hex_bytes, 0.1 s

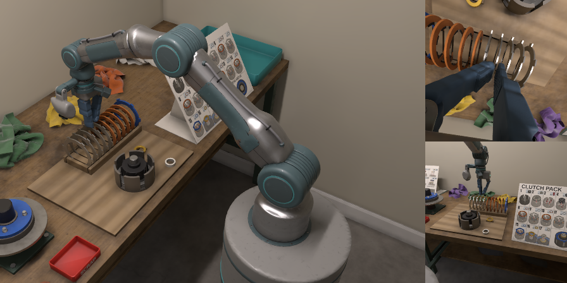R -349 958 1191, 1 100 -1, -50 -1 -86, 6. Base. Camera 1108, 3 65 76, 100 -5 0

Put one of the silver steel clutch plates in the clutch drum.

7FF808848800800800E96800800800
